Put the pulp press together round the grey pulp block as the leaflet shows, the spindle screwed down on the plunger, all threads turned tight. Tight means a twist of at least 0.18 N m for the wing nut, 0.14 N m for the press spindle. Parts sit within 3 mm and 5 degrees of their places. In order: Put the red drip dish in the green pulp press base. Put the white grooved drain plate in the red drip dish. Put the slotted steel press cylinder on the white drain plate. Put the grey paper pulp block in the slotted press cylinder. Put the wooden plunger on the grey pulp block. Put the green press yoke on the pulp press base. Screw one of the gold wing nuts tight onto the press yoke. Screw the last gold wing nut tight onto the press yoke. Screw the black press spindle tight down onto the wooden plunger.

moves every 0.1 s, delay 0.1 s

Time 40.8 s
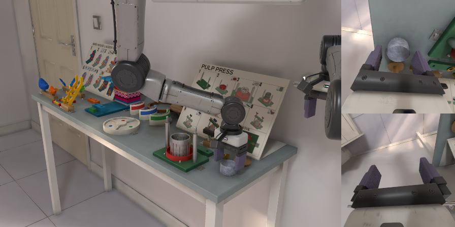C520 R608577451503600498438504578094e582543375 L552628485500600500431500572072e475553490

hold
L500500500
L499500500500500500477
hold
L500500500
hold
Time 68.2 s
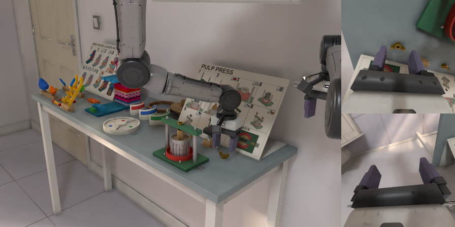C520 R608577451503600498438504578094e582542375 L551626511500600500420500560053e477551495

L499517500
L500511500
hold
L500502500
L500500500
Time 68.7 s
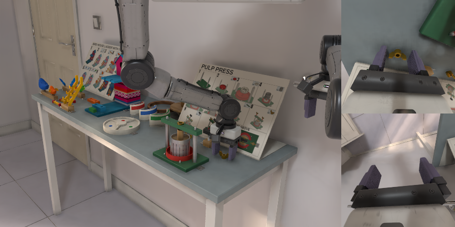C520 R608577451503600498438504578094e582542375 L551634511500600500420500560053e480552494

L500500500500500500474
hold
hold
hold
hold
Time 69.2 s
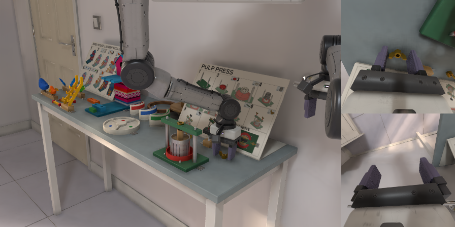C520 R608577451503600498438504578094e582542375 L551634511500600500420500560039e480552494

hold
hold
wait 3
L500494500500498500500
L500488500500495500500
L500481500500485500500
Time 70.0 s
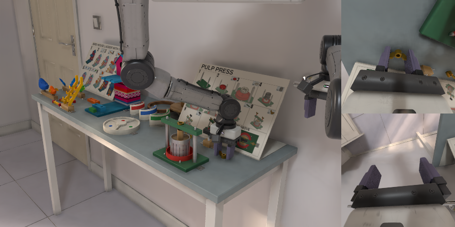C520 R608577451503600498438504578094e582542375 L551633511500600500419500559037e479552494

L499474500500475500500e490501494
L496464497500465500500
L491458495500458500500
L485461492500453500500
L481467491500452501500
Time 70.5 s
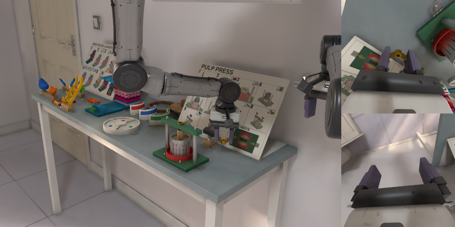C520 R608577451503600498438504578094e582542375 L549617510500600500401500513037e472553488

L477469488500451501500e483505463
L474468486500451500500
L471468485500451500500
L471469485500451501500
L474473486500451501500e496498451
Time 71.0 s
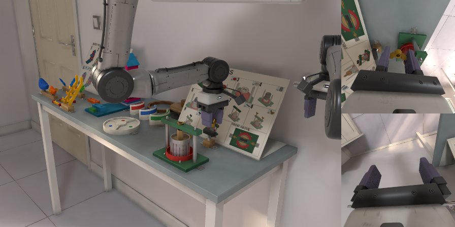C520 R607577451503600498438504578094e582542375 L537599503501600500428500431037e464555467

L477478488500454501500e501497455
L481486491500461501500e505496460
L485493492500468501500e506496466
L491505495500472500500e509496472
L496515497500476500500e511497478
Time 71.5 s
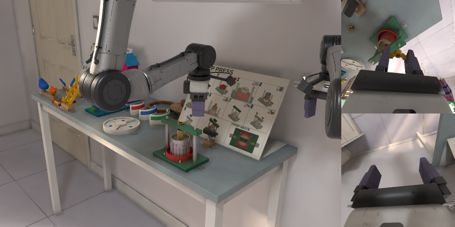C520 R608577451503600498438504578094e582542375 L526589497500600500497500400037e464554444

L500517499500484500500
L500513500501492500500
L499507500501496500500
L500502500500499500500
hold
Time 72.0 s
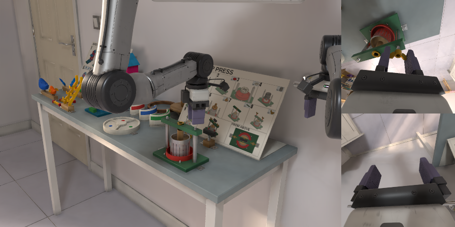C520 R608577451503600498438504578094e582542375 L524595497500600500523500403037e468553437

hold
hold
L500502500
L500505500
L500506500
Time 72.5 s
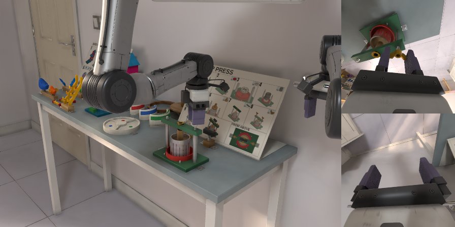C520 R608577451503600498438504578094e582542375 L525596497500600500523500403037e468553437

L501505500
L501505500
L500505500
L500505500
L500505500
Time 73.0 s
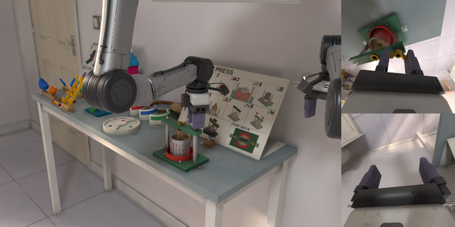C520 R607577451503600498438504578094e582542375 L525599497500600500523500403037e469553437

L501500500
hold
hold
hold
hold
hold
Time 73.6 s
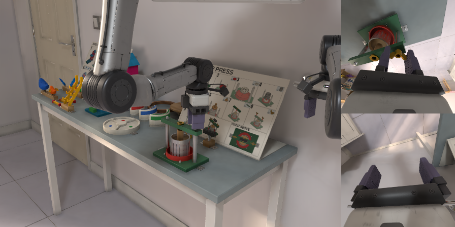C520 R607577451503600498438504578094e582542375 L524599497500600500523500403037e469553437

L501499500500514500500
L501499500500530500500
L502500500500545499500e470501535
L501501499500554499500
L500501500500559500500e467496549
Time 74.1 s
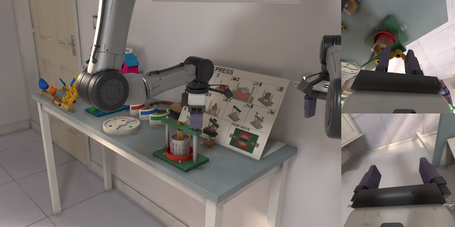C520 R607577451503600498438504578094e582542375 L525599497500600500484500401037e461553445

L500501499499561500500
L500501499499560500500
L499501499499560500500e481489549
L499501499499561500500
L499501499499560500500
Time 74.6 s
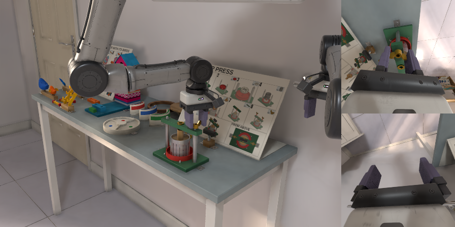C520 R607577451503600498438504578094e582542375 L524599496500600501405500469037e447549471

L499500499500560500500
L499500499499560500500
L499500499499560500500
L499500501500560500500e500485540
L499500501500560500500
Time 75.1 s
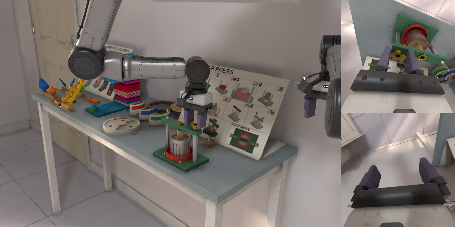C520 R608577451503600498438504578094e582542375 L524599496500600500439500579037e443541497

L500500501500560500500
L500500501500560500500
L500500501500560500500
L500500501500560500500
L500500501500560499500
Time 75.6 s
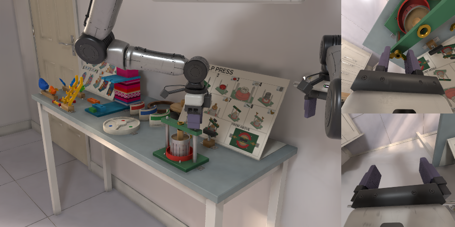C520 R608577451503600498438504578094e582542375 L524599497500600500533500594037e445535510

L500500501499560500500e513482529
L500500500500560500500
L501500500500560500500
L501500500500560500500
L501500500499560500500
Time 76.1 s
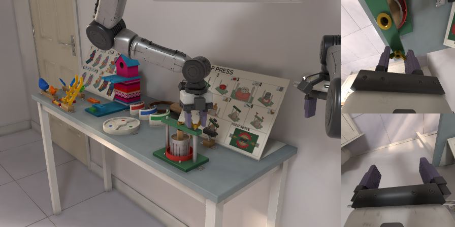C520 R608577451503600498438504578094e582542375 L524599497500600500600500501037e454524528

L501501500499560500500e524480526
L500501500500561500500
L500500500500558500500
L500500500500549500500
L500500500500537501500e513493507
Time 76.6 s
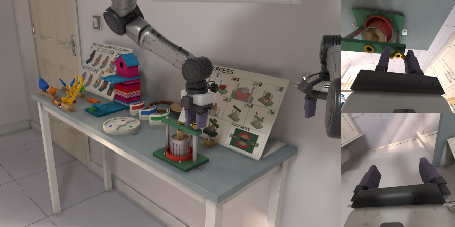C520 R608577451504600498438504578094e582542375 L525599497501600500556499417037e465515538

L500500500500521501500
L500500500500508500500
hold
hold
L500500500501499500510
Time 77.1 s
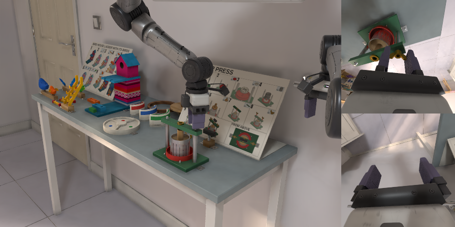C520 R608577451503600498438504578094e582542375 L525599497500600500522499403037e468513540

L500500500501500500509
L500500500500500500500
L500500501
L500500501500497500500
L500500500500486500500
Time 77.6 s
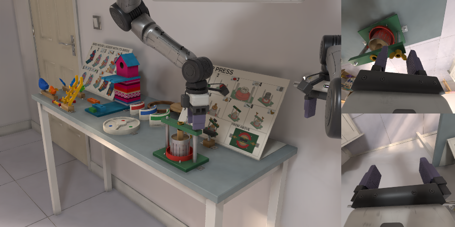C520 R608577451503600498438504578094e582542375 L525599497500600500523500403046e468513540

L500500499500472500500
L499501499500456500500
L499500499500445500500
L498500499500441500500
L499500499500440500500
